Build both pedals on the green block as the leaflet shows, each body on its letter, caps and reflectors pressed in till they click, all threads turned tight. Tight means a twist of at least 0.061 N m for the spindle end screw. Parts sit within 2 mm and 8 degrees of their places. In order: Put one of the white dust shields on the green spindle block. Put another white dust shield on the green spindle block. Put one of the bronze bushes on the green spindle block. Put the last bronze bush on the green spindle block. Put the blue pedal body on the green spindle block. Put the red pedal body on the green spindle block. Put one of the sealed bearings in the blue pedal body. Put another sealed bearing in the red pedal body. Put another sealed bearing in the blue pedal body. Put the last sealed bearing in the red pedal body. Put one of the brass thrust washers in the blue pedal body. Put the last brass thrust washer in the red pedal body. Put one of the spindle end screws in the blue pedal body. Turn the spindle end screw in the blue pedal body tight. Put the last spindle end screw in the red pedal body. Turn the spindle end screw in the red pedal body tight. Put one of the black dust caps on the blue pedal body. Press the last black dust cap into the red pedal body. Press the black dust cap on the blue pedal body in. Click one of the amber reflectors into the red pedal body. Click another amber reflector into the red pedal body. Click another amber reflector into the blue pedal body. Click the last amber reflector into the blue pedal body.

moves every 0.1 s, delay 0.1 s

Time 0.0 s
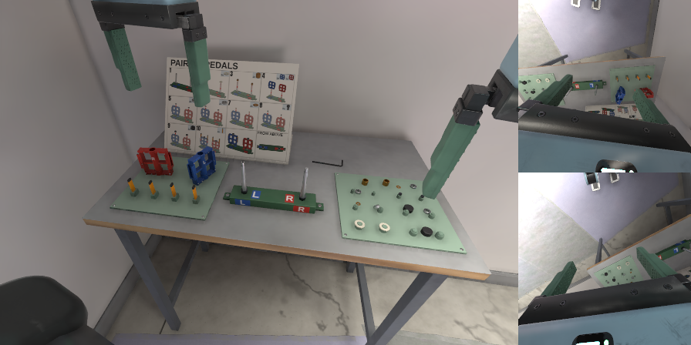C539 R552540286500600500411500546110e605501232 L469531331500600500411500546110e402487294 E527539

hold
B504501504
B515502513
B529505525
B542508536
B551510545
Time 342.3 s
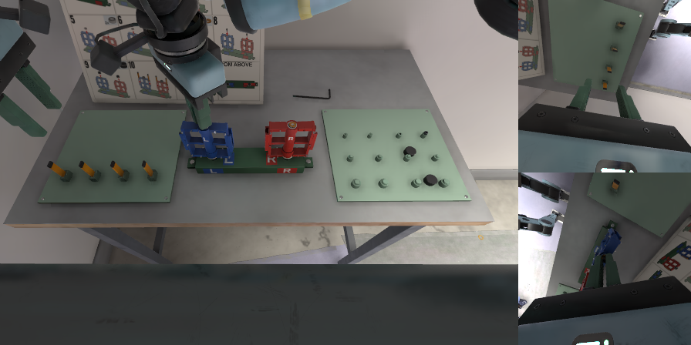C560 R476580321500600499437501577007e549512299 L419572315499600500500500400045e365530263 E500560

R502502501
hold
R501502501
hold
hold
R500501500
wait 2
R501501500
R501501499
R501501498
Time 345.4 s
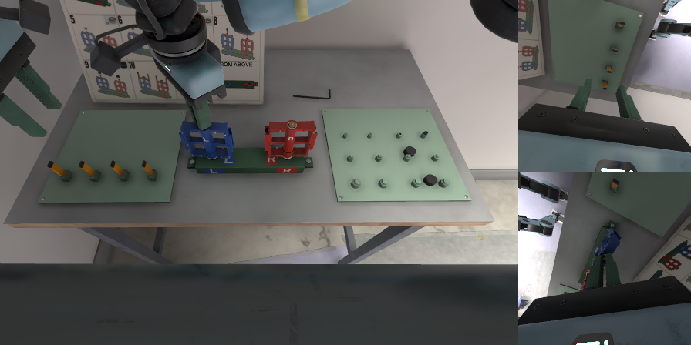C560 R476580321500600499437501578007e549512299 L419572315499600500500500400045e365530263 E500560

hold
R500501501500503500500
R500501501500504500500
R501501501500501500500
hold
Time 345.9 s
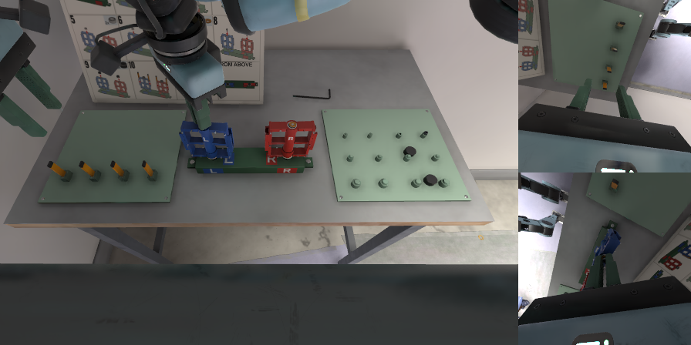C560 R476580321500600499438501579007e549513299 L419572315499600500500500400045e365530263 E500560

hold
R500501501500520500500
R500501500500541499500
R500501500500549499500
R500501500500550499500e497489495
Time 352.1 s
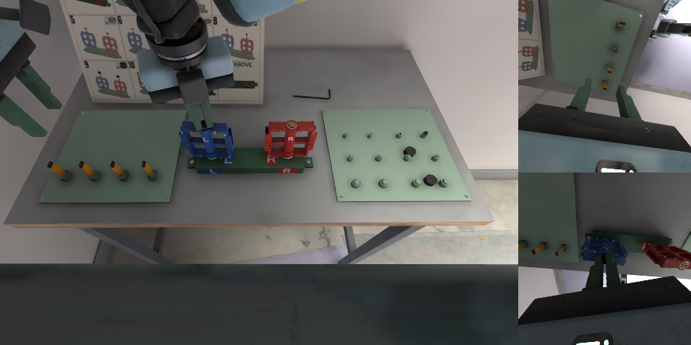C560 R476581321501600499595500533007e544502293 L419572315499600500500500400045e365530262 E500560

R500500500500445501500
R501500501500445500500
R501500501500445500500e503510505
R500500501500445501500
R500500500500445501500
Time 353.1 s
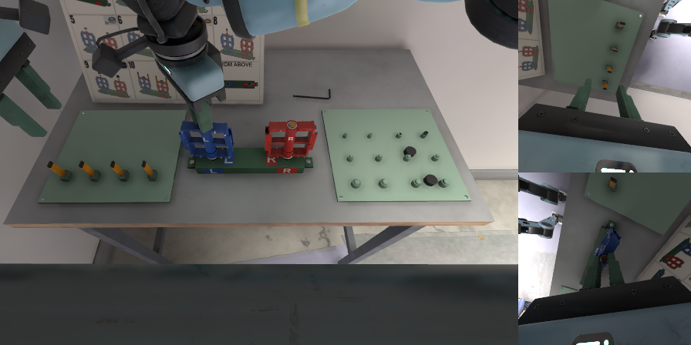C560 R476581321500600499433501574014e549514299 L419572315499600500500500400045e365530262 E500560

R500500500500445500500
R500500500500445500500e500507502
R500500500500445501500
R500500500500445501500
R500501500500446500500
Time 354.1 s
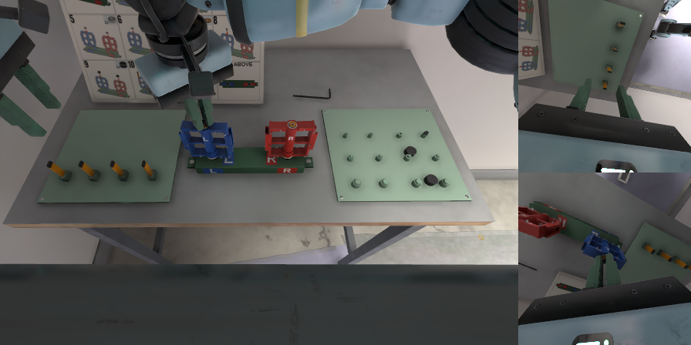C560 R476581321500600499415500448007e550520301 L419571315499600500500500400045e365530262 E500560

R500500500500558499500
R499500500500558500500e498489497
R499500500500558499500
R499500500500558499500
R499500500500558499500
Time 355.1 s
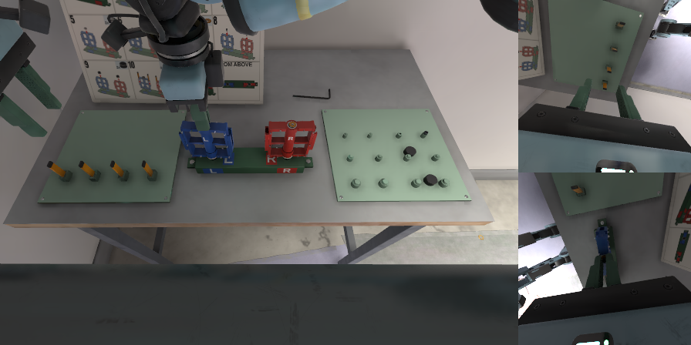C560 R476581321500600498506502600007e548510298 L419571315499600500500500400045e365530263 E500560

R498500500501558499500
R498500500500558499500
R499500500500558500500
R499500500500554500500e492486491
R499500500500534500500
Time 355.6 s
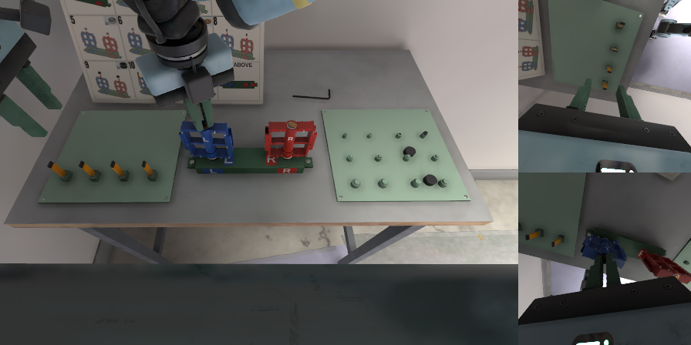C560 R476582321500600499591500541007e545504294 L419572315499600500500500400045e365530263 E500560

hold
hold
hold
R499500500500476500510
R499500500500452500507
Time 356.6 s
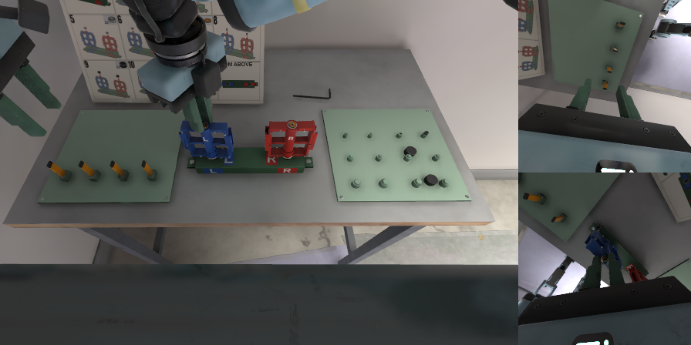C560 R476581321500600499544501590014e547507296 L419571315499600500500500400045e365530262 E500560

R500500500500443501500
R500500500500443501500
R500500500500443501500e503508503
R500500500500442501500
R500500500500442500500
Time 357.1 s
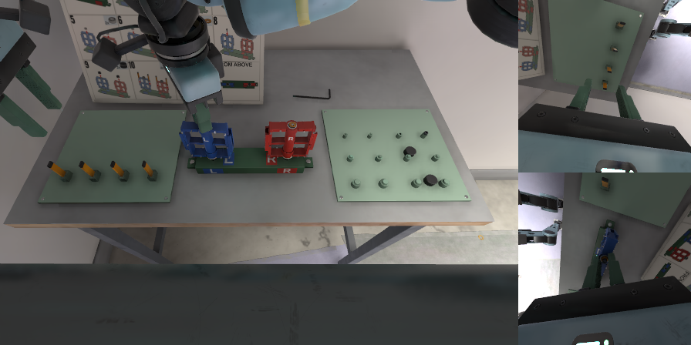C560 R476581321500600499442501581014e549514299 L419572315499600500500500400045e365530262 E500560

R500501500500443500500
R500500501500443501500
R500500500500443501500e502507502
R500500500500443501500
R500500500501442501500
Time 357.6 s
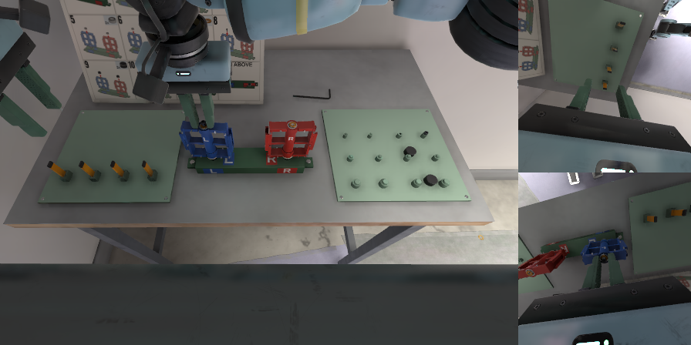C560 R476581321500600499401500488014e550519301 L419572315499600500500500400045e365530262 E500560

R500500500500450501486
R500501500500491500500
R500500500500534499500e497492498
R500500500500554499500
R500500500500558499500
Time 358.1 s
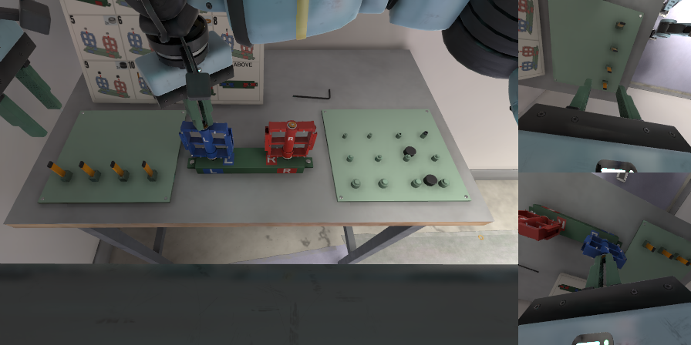C560 R476581321500600499413500451007e550520301 L419572315499600500500500400045e365530262 E500560

R500500499500558499500
R499500499500558499500e498491497
R499500499500558500500
R499500499500558500500e496489497
R499500499500558499500
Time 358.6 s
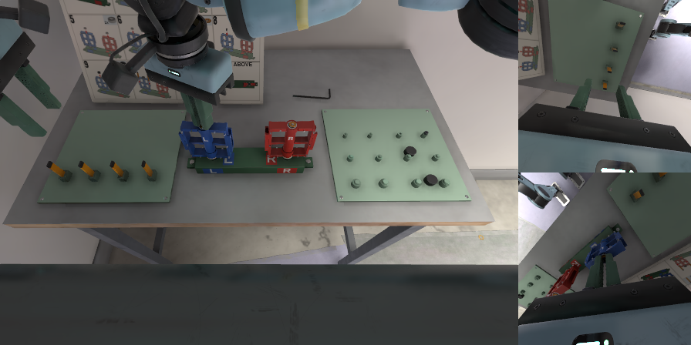C560 R476581321500600499416501555007e550516300 L419571315499600500500500400045e365530262 E500560

R499500499500557499500
R499500499500557500500e496489496
R499500500500558500500
R498500500500558500500
R498500500500558500500e494488494
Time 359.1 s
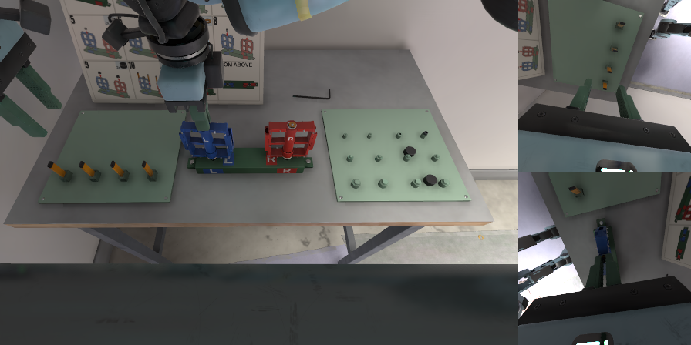C560 R476581321500600499509501600007e548510298 L419572315499600500500500400045e365530263 E500560

R498500500500558499500
R498500500500558499500
R498500500500558500500
R498500500500554500500e492485491
R499500500500533500500
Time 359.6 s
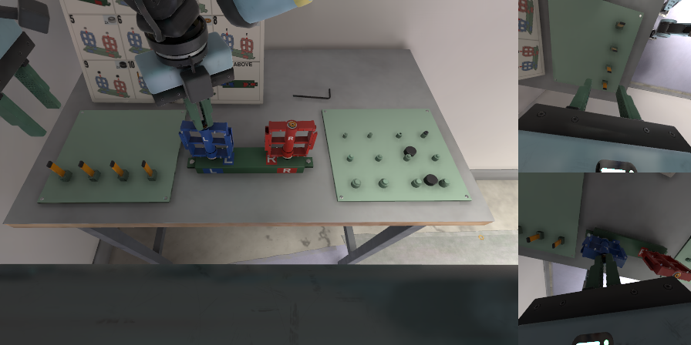C560 R476581321500600499593500538007e545503294 L419571315499600500500500400045e365530262 E500560

R499500500500512500500
hold
hold
R499500500500475500510
R499500500500452501507
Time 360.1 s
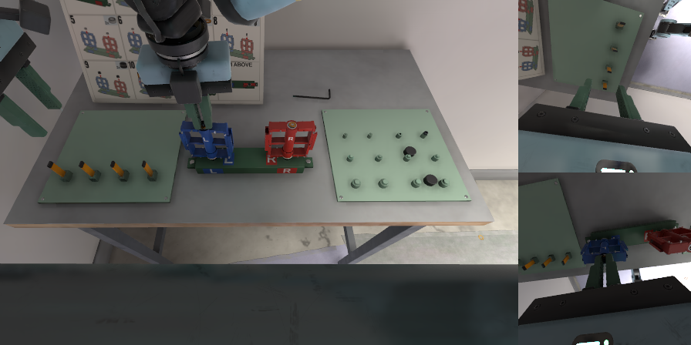C560 R476581321500600499600500508007e543501292 L419572315499600500500500400045e365530263 E500560

R499500500500443502500
R501500501500442501500
R500500500501442501500
R500500500500443501500e504510505
R500500500500443501500
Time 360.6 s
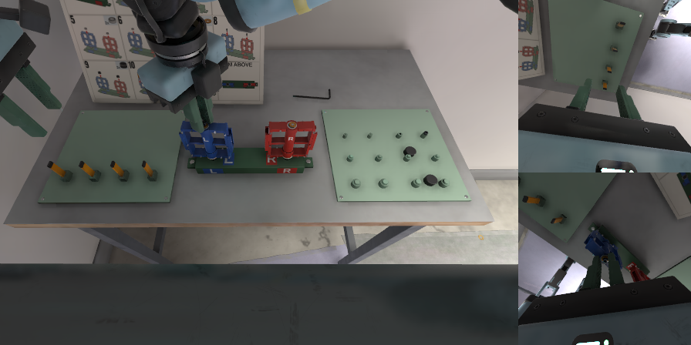C560 R476581321500600499547501588014e547508297 L419572315499600500500500400045e365530262 E500560

R500500501500442501500
R500501500500442501500
R500500500500443501500e502508503
R500500500500443501500
R500500500501443500500
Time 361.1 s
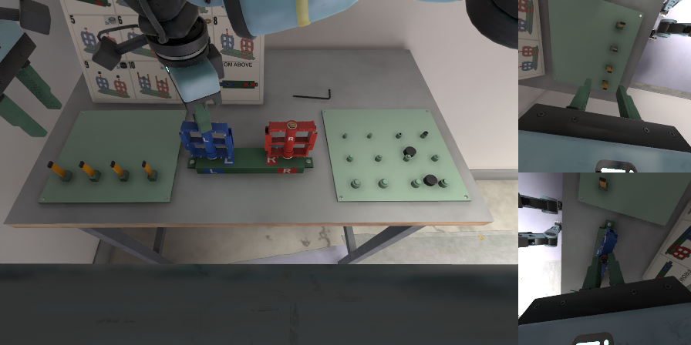C560 R476581321500600499445501583014e549514299 L419572315499600500500500400045e365530262 E500560

R500500500500443501500
R501500500500442501500
R501500501500442501500e501506502
R500500500500443500500
R499500500501443500500
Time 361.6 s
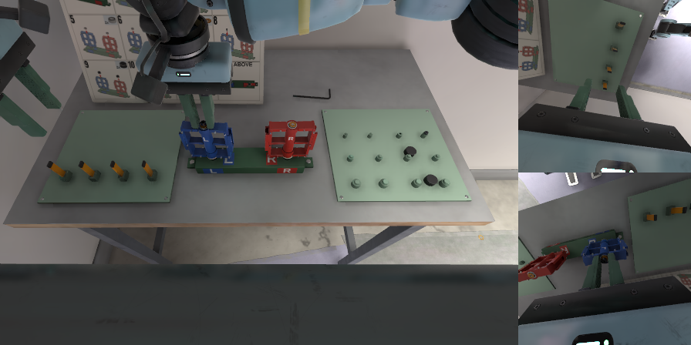C560 R476581321500600499400500490014e550519301 L419571315499600500500500400045e365530262 E500560

R499500500500450501486
R500500500500491500500
R500501500500534499500
R500500499500554499500e499489497
R500500499500558499500
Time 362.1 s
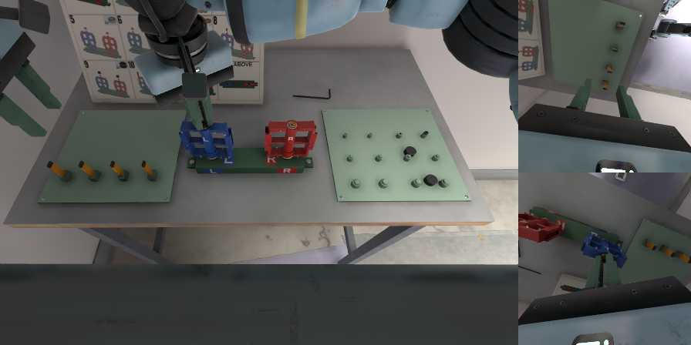C560 R476581321500600499411500455007e550521301 L419571315499600500500500400045e365530262 E500560

R500500499500558499500
R499500499500558500500
R499500499500558500500
R499500499500558500500e496489497
R499500499500557499500
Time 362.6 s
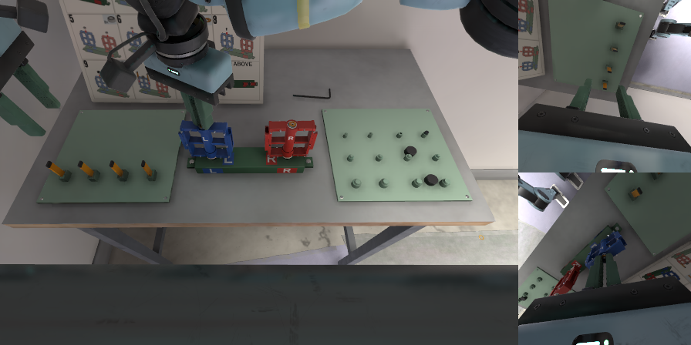C560 R476581321500600499418501558007e550515300 L419571315499600500500500400045e365529262 E500560

R499500499500557499500
R498500499500558500500
R498500499500558500500e496488495
R498500500500558500500
R498500500500558500500
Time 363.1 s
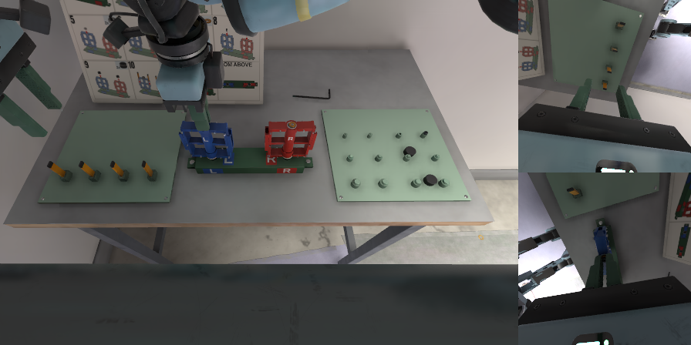C560 R476581321501600499512501599007e548510298 L419572315499600500500500400045e365530263 E500560

R498500500500558500500
R498501500500558500500e492487493
R499501500500558499500
R499501500500554499500
R499501500500534500500
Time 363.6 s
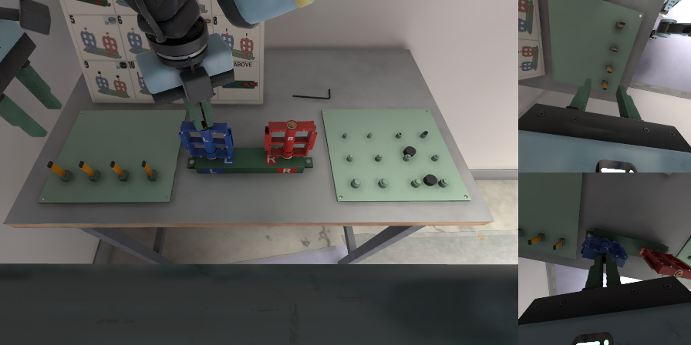C560 R476581321500600499594500535007e545503294 L419572315499600500500500400045e365530263 E500560

R499500500500512500500
hold
hold
R499500500500477501510
R499500500500455501507e505508505
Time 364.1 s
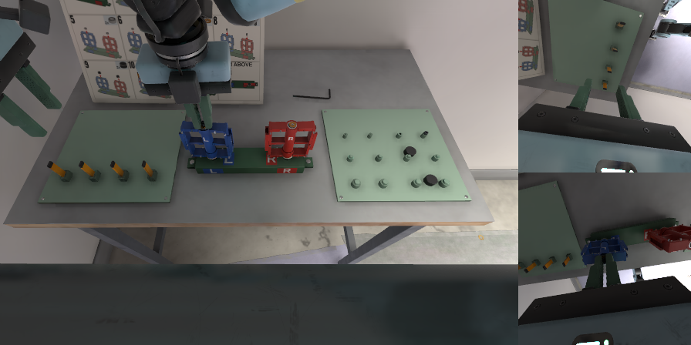C560 R476581321501600499600499505007e544502293 L419572315499600500500500400045e365530262 E500560

R500500500500446501500
R500500500500446501500
R500500500500446501500
R500500501500446501500
R500500501500446501500e504509504
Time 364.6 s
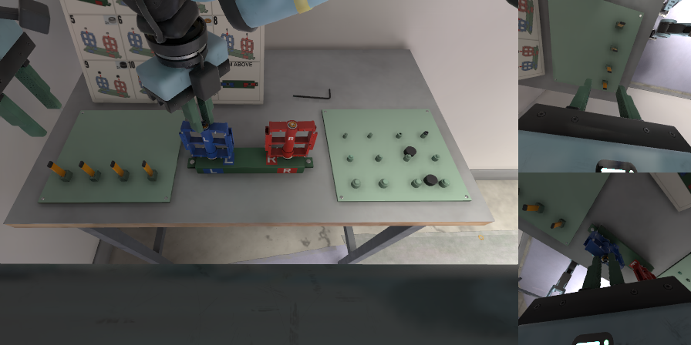C560 R476581321500600499555501583014e547508296 L419571315499600500500500400045e365530262 E500560

R500500500500446501500
R500500499501446500500
R501500500500446500500
R501500500500446501500
R500500501500446501500e503508503
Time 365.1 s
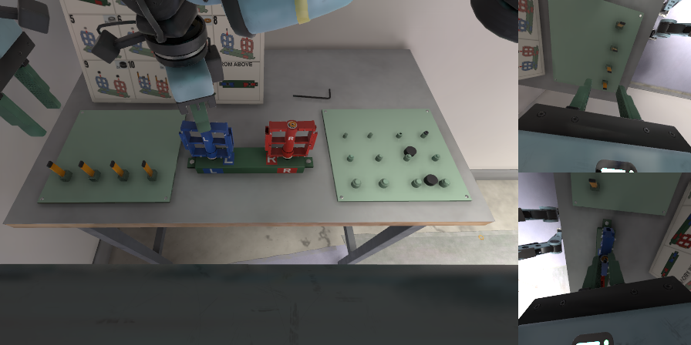C560 R476581321501600499458501591014e549513299 L419571315499600500500500400045e365530262 E500560

R500500500500446501500
R500500500500446500500
R500501500500446500500
R499500500500446501500
R500500500500446501500e502504501
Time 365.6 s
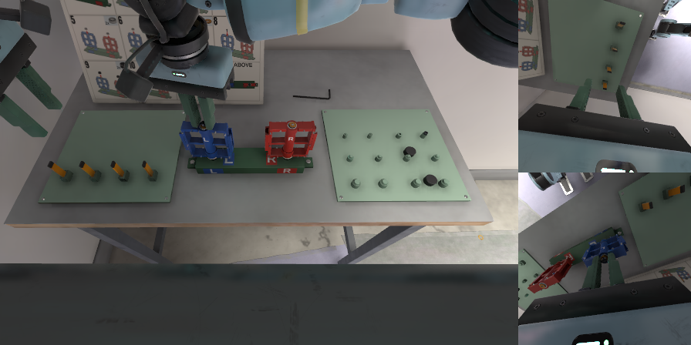C560 R476581321500600499401500513014e550519301 L419572315499600500500500400045e365530263 E500560

R500500500500446501500
R500500500500447500500
R500501500500454500486
R500500500500491500500
R500500500500531500500
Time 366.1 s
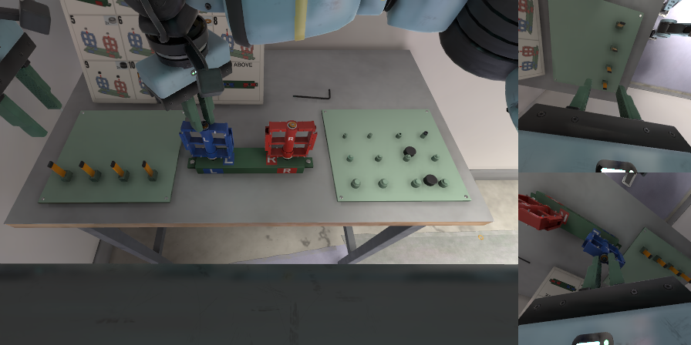C560 R476581321500600499433499426011e550522301 L419572315499600500500500400045e365530263 E500560

R500500500500551499500e499492498
R500500500500555499500
R500500499500555499500
R500500499500554499500
R499500499500554499500e498491497
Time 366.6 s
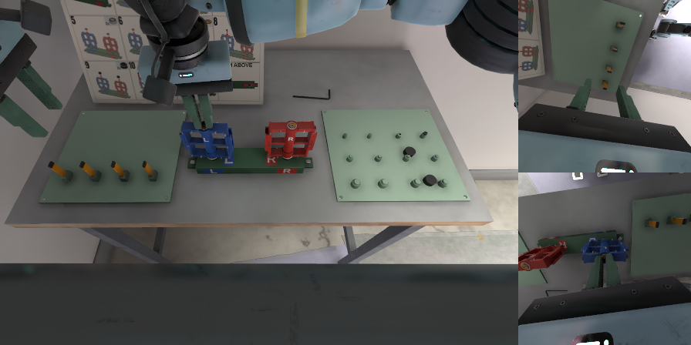C560 R476582321500600499400500498007e550520301 L419572315499600500500500400045e365530263 E500560

R499500499500554500500
R499500499500554500500
R499500499500555500500e497490497
R499500499500555499500
R499500499500554499500
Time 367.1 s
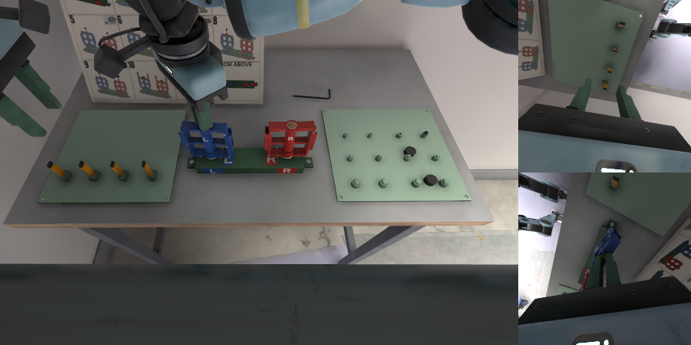C560 R476581321500600499446501584007e549514299 L419571315499600500500500400045e365530262 E500560

R498500500500554500500e497488495
R498500500500554500500
R498500500500554500500
R498500500500555500500
R498500500500555500500e494486493
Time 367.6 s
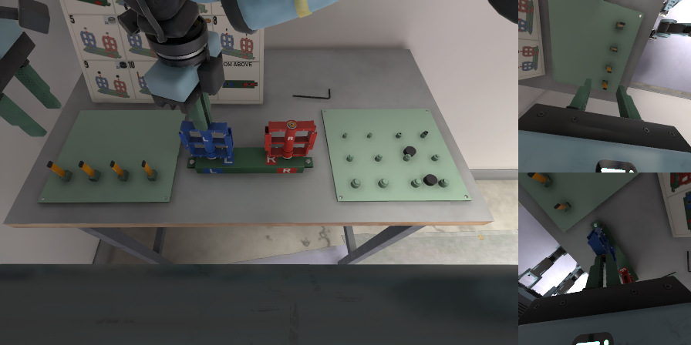C560 R476581321500600499543501590007e547509297 L419571315499600500500500400045e365530263 E500560

R498500500500554499500
R498500500500554499500
R498500500500551499500
R499500500500532500500
hold
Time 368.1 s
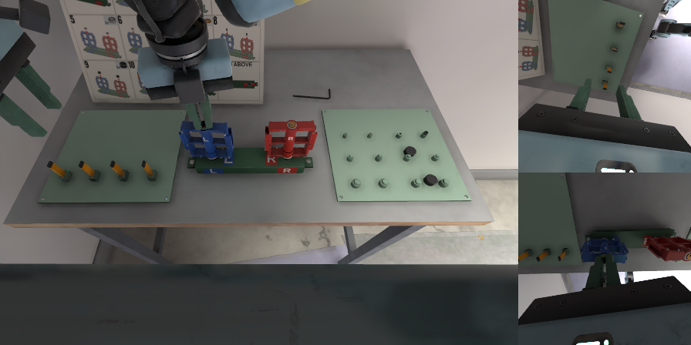C560 R476581321501600499599500512007e544502293 L419571315499600500500500400045e365530263 E500560

hold
hold
R499500500500477501510
R499500500501455501507
R500500501501447501500
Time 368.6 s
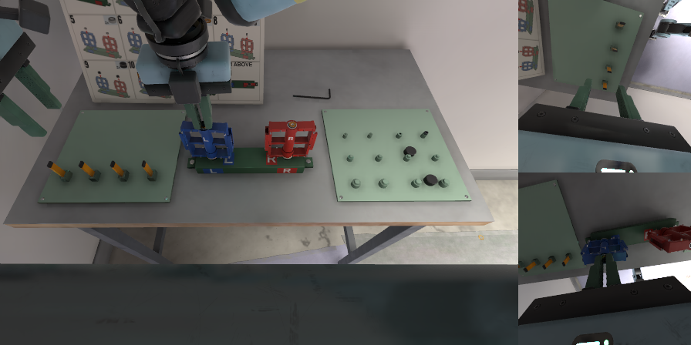C560 R476581321500600499599500515014e544503294 L419571315499600500500500400045e365530263 E500560

R500500501500446501500e506511506
R500500500500446500500
R500500500500446500500
R501500500500446501500
R501500501500446501500e505509504
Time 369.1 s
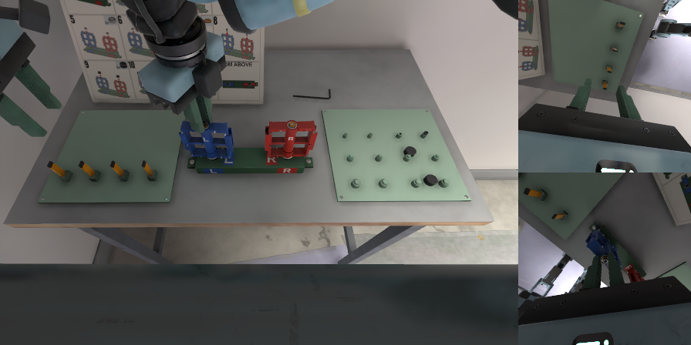C560 R476581321501600499540501592014e547509297 L419572315499600500500500400045e365530263 E500560

R500500500500446501500
R499500500500446501500
R500500500500446500500
R501500500500446500500e503507502
R500500500500446501500
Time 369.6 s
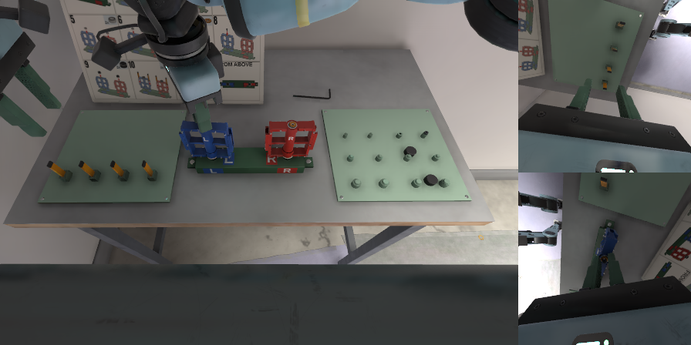C560 R476581321500600499444501583014e549515299 L419571315499600500500500400045e365530262 E500560

R500500500500446501500
R500500500500446501500
R500500501500446500500
R500500500500446500500e500505501
R500500499500446501500
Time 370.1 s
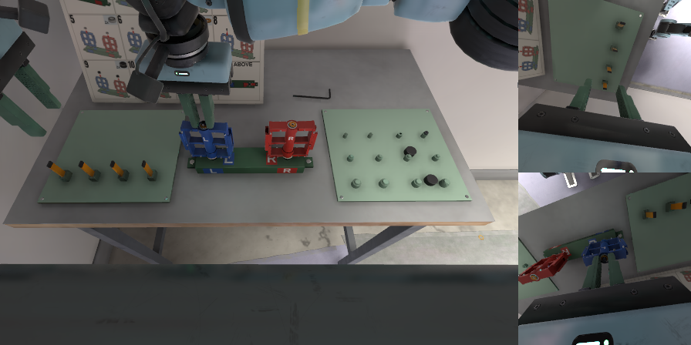C560 R476581321500600499400500496014e550520301 L419571315499600500500500400045e365530262 E500560

R500500500500446501500
R500501500500454500486
R500500500500492500500
R500500500500532500500e500495499
R500500500500551499500
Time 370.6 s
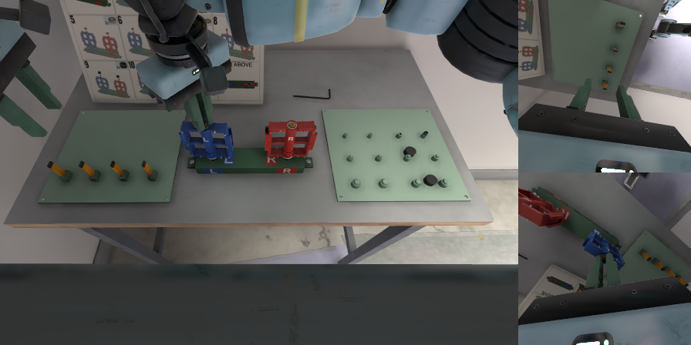C560 R476581321500600499428499430007e551522301 L419572315499600500500500400045e365530262 E500560

R500500500500554499500
R500500500500554499500e498492498
R499500500500555500500
R499500500500555499500
R499500500500554499500e498491497
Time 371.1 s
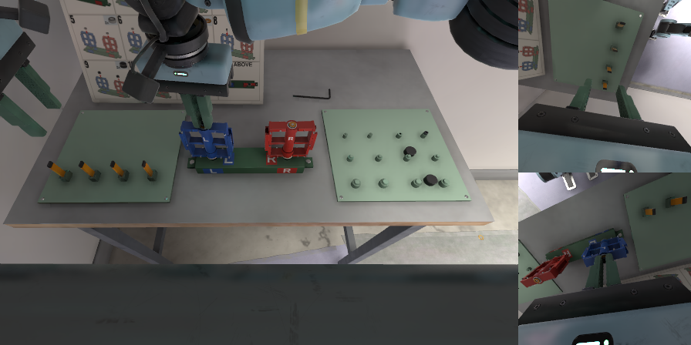C560 R476581321500600499402501522007e550518301 L419571315499600500500500400045e365530263 E500560

R499500500500554500500
R499500500501554500500
R499500500500554499500e497487495
R499501500500555499500
R499501500500555499500
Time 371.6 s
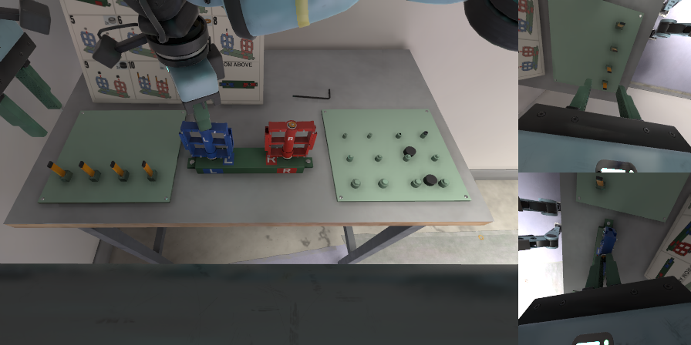C560 R476581321500600499467501594007e549513299 L419572315499600500500500400045e365530263 E500560

R499500500500554500500
R499501500500554500500
R499501500500554499500
R499501500500554499500e493487493
R499501500500555499500
